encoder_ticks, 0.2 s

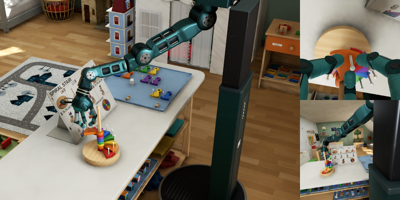R joints -48 60 25 23 -56 143, 460 482 172, -6 -6 -100, -19 -98 7, 22, tips 0 -19 152, 17 10 152, -16 9 152. Torso joints 705. Base. Camera -529 1862 1327, 37 -77 -52, -90 -43 1
1497,2731,2335,2308,1406,3672,22,0,-19,152,17,10,152,-16,9,152,705,0,0,2048

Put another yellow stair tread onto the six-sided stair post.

1497,2725,2358,2304,1390,3680,22,0,-19,152,17,9,152,-16,9,153,705,0,0,2048
